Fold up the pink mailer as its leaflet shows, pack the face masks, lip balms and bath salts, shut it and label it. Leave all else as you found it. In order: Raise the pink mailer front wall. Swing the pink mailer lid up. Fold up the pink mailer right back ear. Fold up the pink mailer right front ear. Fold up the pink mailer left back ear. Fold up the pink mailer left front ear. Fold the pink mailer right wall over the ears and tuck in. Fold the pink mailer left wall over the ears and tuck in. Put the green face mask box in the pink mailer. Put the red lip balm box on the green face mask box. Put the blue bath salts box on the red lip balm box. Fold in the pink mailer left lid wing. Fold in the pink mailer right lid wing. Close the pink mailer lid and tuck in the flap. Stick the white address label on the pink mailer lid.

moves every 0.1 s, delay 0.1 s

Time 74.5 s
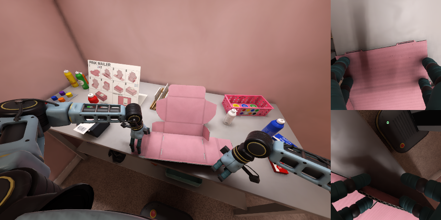C545 R558636289470595494419471448037t518474611i519526611m481526611r481474610e623567236 L468641327499600500530500596109t519563631i519437631m481438631r481563631e400562301 E517545

R466509516491542498500
R466512513490541493500
R465516506491538486500
R467517500492533481500
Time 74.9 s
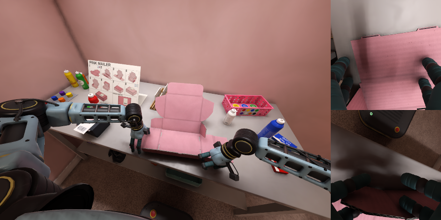C544 R548638295468595499406468491037t518474611i519526611m481526611r481474610e620569244 L468641327499600500530500596109t519563631i519438631m481438631r481563631e400562301 E517545

R475513498495523484500
R489506498498513491500r500499501
R510498501500506501500
R529493502502503508500 L500499499
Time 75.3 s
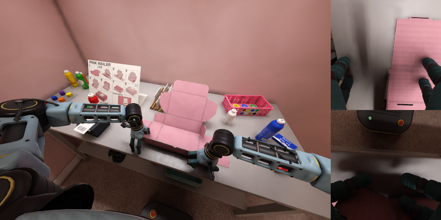C545 R541642295484599499403485520037t518474611i519526611m481526611r481474610e612572255 L468641327499600500530500596109t519563631i519438631m481438631r481563631e401562301 E517545

R542490498503502510500
R546488490504503509500e530487449 L500498499r500499501
R544488480504504504500e526485449 L500495498500499500500
R538488475504505499500e521485453 L498490498
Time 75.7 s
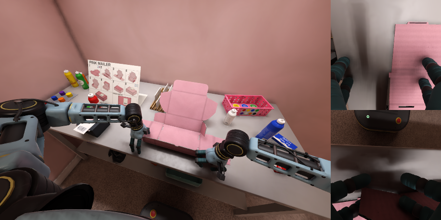C545 R550640295476597502405476522037t518474611i519526611m481526611r481473611e619570244 L468641327499600500530500596109t519563631i519438631m481438631r481563631e400562300 E517545

R525492479e513489468 L497481498
L497476499
R505498494 L498480499
Rr500501499 L499488500
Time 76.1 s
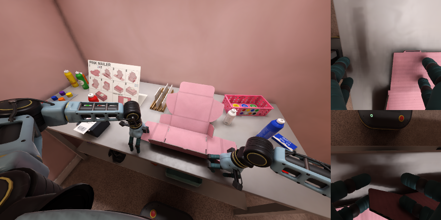C544 R560637289477597507406476525037t518474611i519526611m481526611r481473611e625566233 L467636327500600500529500596109t519563631i519438631m481438631r481562632e399560300 E517545

hold
hold
hold
hold
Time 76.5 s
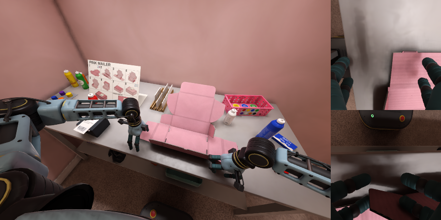C545 R560637289477597507406476525037t518474611i519526611m481526611r481474611e625566232 L467633327499600500529500596109t519563631i519438631m481438631r481562632e398560299 E517545

hold
hold
R501499499
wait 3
R500504498 L508498514t500495500i500505500m500505500r500496499
R500508497 L516497528501501499500
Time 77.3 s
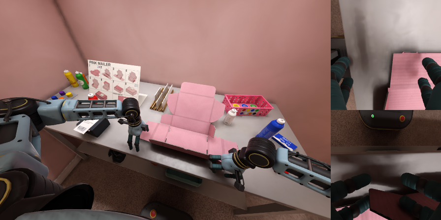C545 R560636289477597507406476525037t518474611i519526611m481526611r481474611e625566232 L467633327499600500529500596109t519562631i519438631m481438631r481562632e398560299 E517545

R500511496 L522497541
R500512497 L524498545t500496501i500504501m500505501r500496501
R499513497 L521506539t500499500i500501500m500501500r500499500
R499512497 L517514530
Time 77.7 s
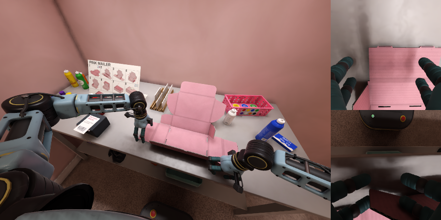C545 R560640288477597507406477525037t518474611i519526611m481526611r481474611e625567232 L473633339500600500530500596097t519556631i519443632m481444631r481557631e405560305 E517545

R499509497 L511521519
L506523511
Rr500499501 L503523505
L501520502
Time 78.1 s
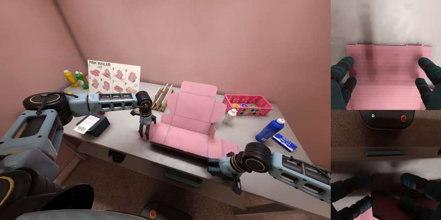C545 R560642288477597507406476525037t518474611i519526611m481526611r481474610e624568232 L477639345500600500530500596097t519557631i519443631m481443631r481557631e412563309 E517545

L500514500
Rr500499501 L500509499
hold
hold
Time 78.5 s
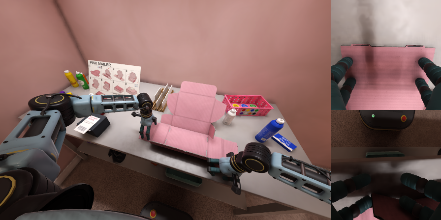C544 R560643288477597507406476525037t518474611i519526611m481526611r481474611e624568233 L477641347500600500530500595098t519557631i519442631m481442631r481557631e413564310 E517545

R505496494500499500500 L499511499
R511491490500496500500 L499513499t500501501
R514480490501487499500 Li500502501m500502501
R512472495502476498500
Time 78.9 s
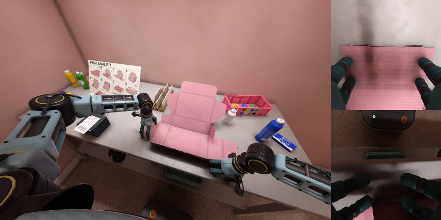C544 R562641286477597507406476523037t518474611i519526611m481526611r481473611e625567231 L477641347500600501530499595098t519556631i519442631m481442631r481557631e414564311 E517545

R510469500503467497500 Li500503501
R507472504504463497500 Lr500500501
R507477507504461497500 Lt500502500m500502501
R507483508504461497500 Li500503501
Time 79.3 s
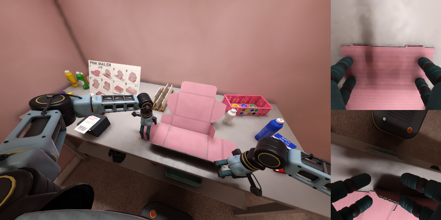C544 R565632286478598503403479491037t518474611i519526611m481526611r481473611e626564228 L477641347500600501530499595098t519557632i519442631m481442631r481557631e414564311 E517545

R507487510504461497500
R507490510504461497500e498494511 Lt500502499m500503501
R507492511504461496500
R506493511504461496500 Li500504501m500503502
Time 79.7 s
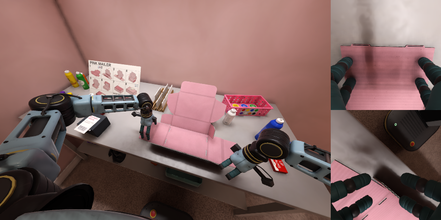C544 R568628288481598499415483451037t518474611i519526611m481526611r481473611e626562231 L477641347500600501530499595099t519557631i519442631m481442631r481557631e414564311 E517545

R507493511504461496500
R506494510504463497500
R505496508503473498500
R503498505502484499500 Lr500501500
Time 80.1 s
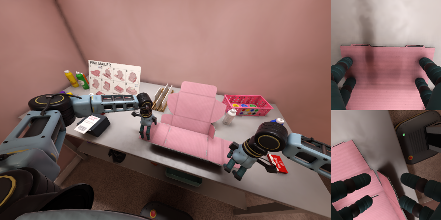C544 R570626291486599497441489420037t518474611i519526611m481526611r481473611e625561234 L477641347501600500530500595100t519558631i519442631m481442631r481557631e413564311 E517545

R501499503 Lm500504501
Lt500499500i500505501
Li500505502
hold
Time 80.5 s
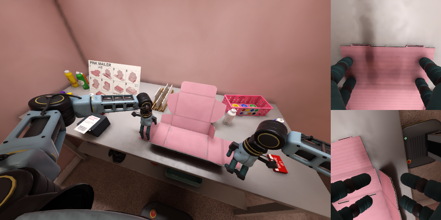C544 R571626292486599497448490415037t518474611i519526611m481526611r481473611e625561235 L477641347501600500530500595100t519558631i519442631m481442631r481557631e413564311 E517545

Li500505502
hold
R499501502 Li500506502
R499501503
Lt499499501m500505502
Lr500500499
hold
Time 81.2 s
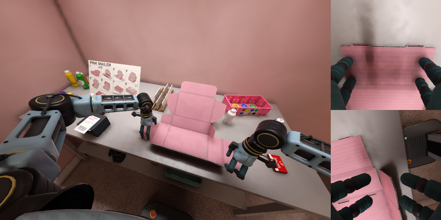C544 R570626292486599497448490415037t518474611i519526611m481526611r481473611e625561235 L477641347500600500530500595099t519558631i519442631m481442631r481557631e414564311 E517545

Lt500498501
Lm500505501r500500501
Li500507502r500500501
R498508501
R496524500
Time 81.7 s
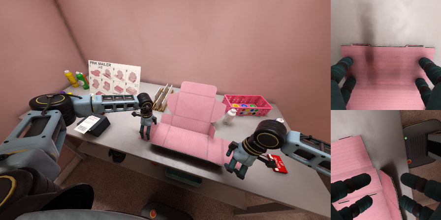C544 R570626292486599497448490415037t518474611i519526611m481526611r481473611e625561235 L477641347500600500530500595099t518558631i519442631m481442631r481557631e414564311 E517545

R496536502500501501500 Li500507501
R499540508499503502500 Lt500497500
R503530518497508505500
R505514530494514508500e493504518 Lm500506502
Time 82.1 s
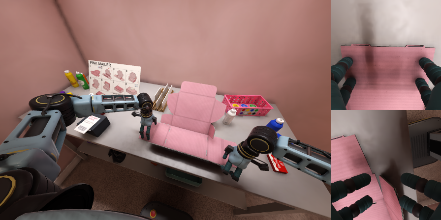C544 R570636293485599496447489416037t518474611i519526611m481526611r481473611e624564237 L477641347500600500530500595099t518558631i519442631m481442631r481557631e414564311 E517545

R503501539493522510500 Li500508502
R497492542492529510500
R488491539492535509500 Lt500497501
R480493532492539507500
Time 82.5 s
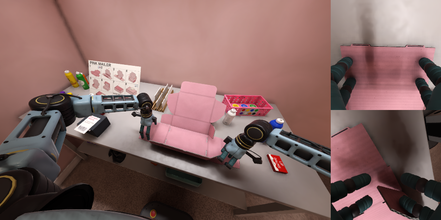C544 R570637303474596493431477431037t518474611i519526611m481527611r481473611e622566242 L477641347500600500530500595099t518558631i519442631m481442631r481557631e414564311 E517545

R474497527492541506500 Lr500499501
R469503522492542504500 Li500509502
R467507520491542501500
R466511518490541497500e485503524 Lm500507502
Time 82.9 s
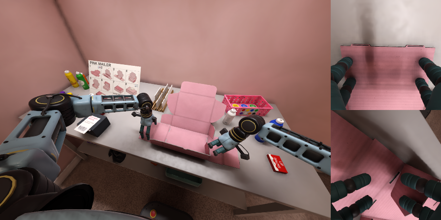C544 R562636312466594498411468468037t518474611i519526611m481526610r481473611e618568248 L477641347500600500530500595099t518557631i519442631m481442631r481557631e413564311 E517545

R466514513490540491500 Lt500496501e502501501
R465517507491537484500
R469516501493530481500
R478512499495519485500
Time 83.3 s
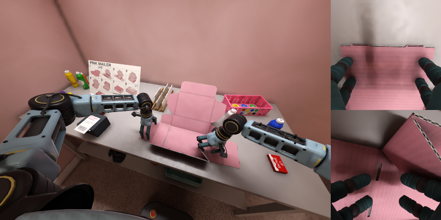C544 R552640315476597500404476510036t518474611i519526611m481526610r481473611e613568257 L477641347501600500530500595099t518557631i519442631m481442631r481557631e414564311 E517545

R495504500498510494500 Li500510503
R516496504501504504500
R533492503503502509500 Lm500508502r500499500
R543490497504502510500
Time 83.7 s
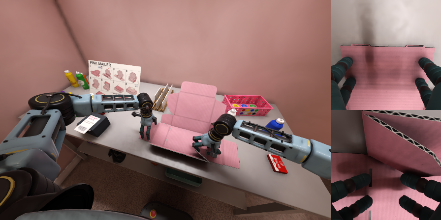C544 R551641315482598500404482523036t518474611i519526610m481526610r481473611e609568261 L477641347500600500530500595099t518557631i519442631m481442631r481557631e414563311 E517545

R545489488505503507500
R542489479504504502500 Li500511502
R533490477503504499500
R520494483
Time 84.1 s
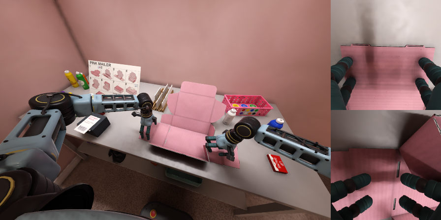C544 R564638312475597506407474525036t518474611i519526610m481526610r481473611e618567249 L477641347500600500530500595099t518557631i519442631m481442631r481557631e414563311 E517545

R510497491500502498500 Lm500508502
Li500511502r500498501
Lt500495502m500508502
hold
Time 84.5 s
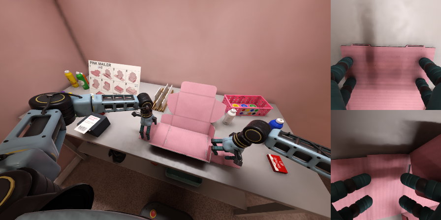C544 R568637308477597508407476527036t518474611i519526610m481526610r481473611e622566242 L477641347500600500530500595099t518558631i519442631m481443631r481558631e414564311 E517545

hold
R515499502500500498500t500489509i500512510m500512510r500489509 L499506499t500487500i500514500m500513500r500488500
R530499504499500496500 L499499500t500488500i500513500
R539503511496502487500t500490508e497493509 L499492500r500487500
R536508517493503480500m500504503 L498485500t500487500i500513500m500513500r500487500
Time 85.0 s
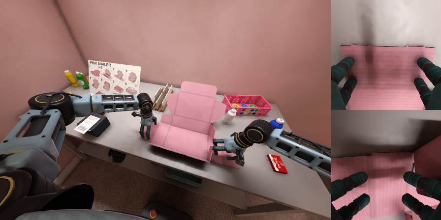C544 R572636308478597507406477527052t519466618i519534617m481534617r481466617e622565241 L477641347500600500530500595090t519553631i519447631m481447631r481553631e414563311 E517545

R526516516493503479500t500499501 L499478501500500499500t500488500i500513500m500513500r500487500
R515522512495502484500 L500475503500500498500t500488500i500512500m500512500r500488500
R507524506 L504476508499500497500t500488500i500512500m500512500r500488500
R503523502 L507478514499500496500t500488500i500512500m500512500r500488500
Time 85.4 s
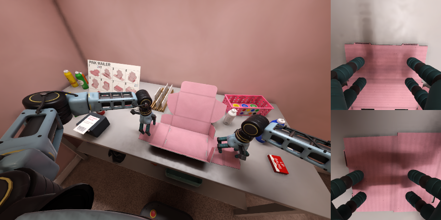C545 R582640312497600501405496530060t518462620i519538620m481538620r481462620e619564246 L477636346501600500530499595060t519538631i519462631m481462631r481538631e412561309 E517545

R501516500 L510481519498500494500t500497500i500505500m500505500r500495500
L512485523498501493500t500496500i500504500m500504500r500496500
L514488526497501493500i500503500m500503500r500497500
L514490528498501493500t500493499i500508499m500508499r500492499
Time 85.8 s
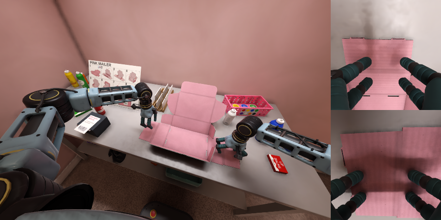C544 R583643314500600500405500531060t519462620i519538619m481537620r481462620e618566250 L480629352506600499530499595042t519529631i519471631m481471631r481529631e415560311 E517545

Rm500501501 L515489528498500493500t500498500i500503500m500503500r500497500
L515489527498500493500t500495499i500507499m500507499r500492499
L515489527498500493500t500502500i500498500m500499500r500502500
L514490526498500493500
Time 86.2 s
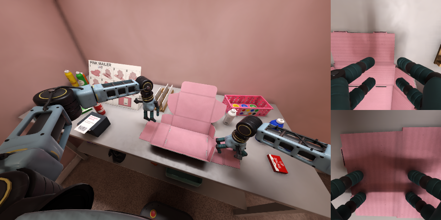C544 R583643314500600500405500531060t519462620i519538619m481537619r481462620e618566250 L484626361514599496530500595032t519524631i519476631m481476631r481524631e420561314 E517545

Rt500501501 L511493519
L507496511500500497500
Ri500501502m500502502r500501501
hold
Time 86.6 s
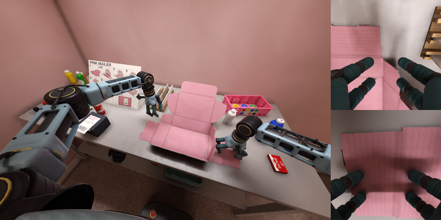C544 R583643314500600500405500531060t519462620i519538619m481537619r481462620e618566250 L488623367520598494531500595036t519526631i519474631m481475631r481526631e425561316 E517545

L501500501
L501500501
Ri500501502m500502502 L502504502
L505524507
Rt500502502r500501502 L510545510499500500500
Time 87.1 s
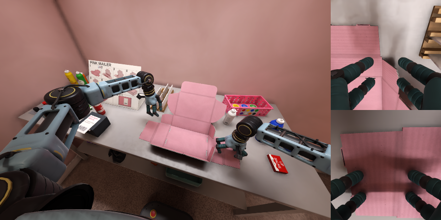C544 R583643314500600500405500531060t519462620i519538620m481538620r481462620e618566250 L488623367520598494531499595036t519526631i519474631m481475631r481526631e425561316 E517545

Ri500501503 L518546504499499500500
L524533493499496499500
Rm500502502 L519509477500489498500
L511492464499480496500
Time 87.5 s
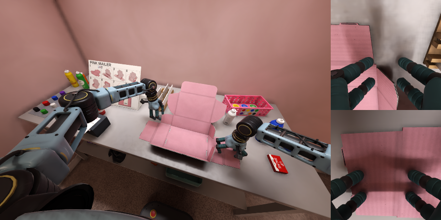C544 R583643314500600500405500531060t519462620i519538620m481538620r481462620e618566250 L492635369520598493530500596036t519526631i519474631m481475631r481526631e431566317 E517545

L508481456499471496500e460486489
L512478453497464497500
L523480454496459499500
Ri500501501m500503501r500501500 L533484458495456500500r500498500
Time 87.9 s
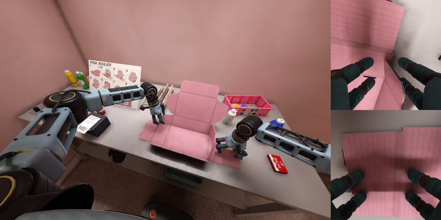C544 R583643314500600500405500531060t519462621i519538621m481537621r481462621e619566250 L496631357525597499504500600036t519526631i519474631m481475631r481528631e422564314 E517545

Rt500502500 L541490465495455501500r500497500
L547497472495454502500r500496500
L551505480494454504500
L553512486494454505500r500496500
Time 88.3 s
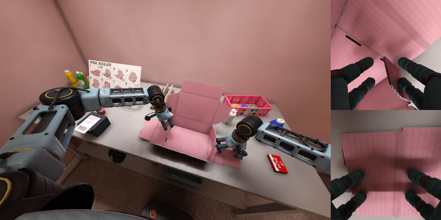C544 R583643314500600500405500531060t519462620i519538620m481538620r481462620e619566250 L506627346523597506459504591036t519526631i519474631m481475631r481528631e423561315 E517545

L552520494494455505500r500495500
Rm500503501 L548525500495458505500
L535521502496469503500
Rr500500501 L518512502498482502500
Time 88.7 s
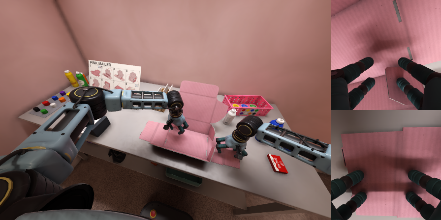C544 R583643314500600500405500531060t519462620i519538620m481538620r481462620e618566250 L521632342513599509421505561036t519526631i519474631m481475631r481525631e441564319 E517545

L495500498
L476490495499499501500
L462487496498505501500r500500499
Rt500500501i500499501r500499500 L456488501498510501500r500501499e459488497
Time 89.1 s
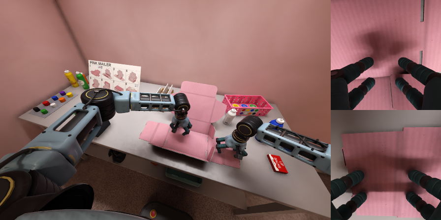C544 R583643314500600500405500531060t519463620i519539620m481538620r481463620e618566250 L523634342510599509412505548036t519526631i519474631m481475631r481523631e444565319 E517545

Rm500502501 L454490510498514502500
L456487517498517502500r500502500
Rr500499501 L463474513498516502500
Ri500500502 L470461503498515501500
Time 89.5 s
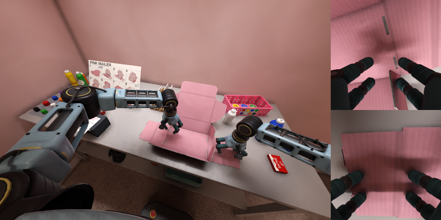C544 R583643314500600500405500530060t519462620i519538620m481538620r481462620e618566250 L509630343510599506419504558036t519526631i519474631m481475631r481524631e433561318 E517545

L472464488498521501500
Ri500500502 L469476476498529500500r500501500
L465491468498537500500
Rm500503502 L463499465498541499500
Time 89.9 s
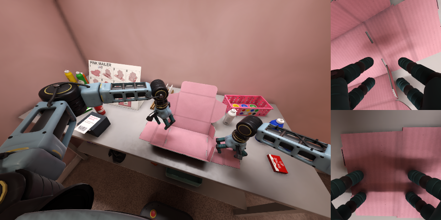C544 R583643314500600500405500530060t519462620i519538620m481538620r481462620e618566250 L499620342510599503433505574036t519526631i519474631m481475631r481525631e423557315 E517545

L462503464497543499500
L463504464497543499500
L463505464497543499500
Rm500504502 L465504465497541499500
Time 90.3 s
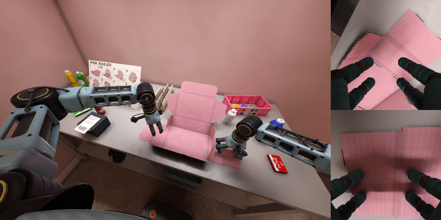C544 R583643314500600500405500530060t519462620i519538620m481537620r481462620e618566250 L488619331511599496470507595036t519526631i519474631m481475631r481526631e410558309 E517545

L474503474497531500500
L486502485498519500500
Rt500502501
Rr500500501
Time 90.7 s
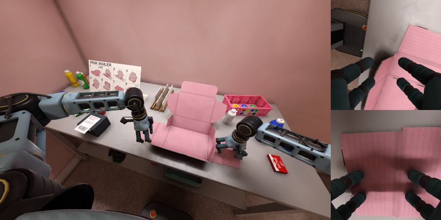C544 R583643314500600500405500530060t519462620i519538620m481537620r481462620e619566250 L479620322510599490506509599036t519526631i519474631m481475631r481526631e402558303 E517545

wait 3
Rm500505501
L502501502
L502501503
hold
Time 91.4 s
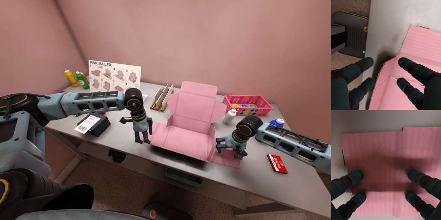C544 R583643314500600500405500531060t519462620i519538620m481538620r481462620e618566250 L478620321510599490508510599036t519526631i519474631m481475631r481526631e401558303 E517545

L502501502
hold
hold
L502518500
L503535499500499501500e505507504
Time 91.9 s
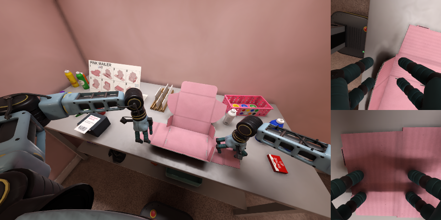C544 R583643314500600500405500531060t519462620i519538620m481538620r481462620e618566250 L478621322510599490508510599036t519526631i519474631m481475631r481526631e402558303 E517545

L504544504498498500500
L505540511496495499500
L509523523493490498500
L514507533490484497500
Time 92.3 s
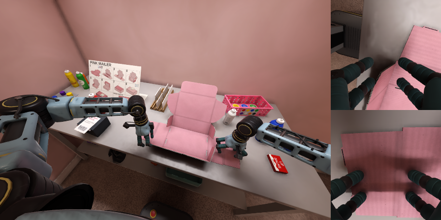C544 R583643314500600500405500531060t519462620i519538620m481538620r481462620e618566250 L479631322510599488507511599036t519526631i519474631m481474631r481526631e404561304 E517545

Rm500505501 L522495537489476497500
L528490533488469497500
L533491523489463498500m500500501
L536494513490459499500
